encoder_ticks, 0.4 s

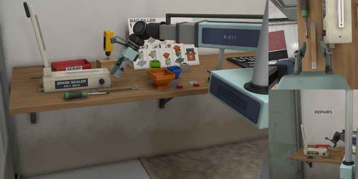R joints -35 85 66 66 29 -67 118, 532 465 849, 0 55 -84, 100 0 0, 46. Torso joints 605. Base. Camera -733 817 1296, 88 -31 -37, -32 -95 3
1647,3010,66,66,2380,1290,3386,46,605,0,0,2048

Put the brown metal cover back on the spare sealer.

1648,2997,67,66,2381,1300,3379,46,605,0,0,2048
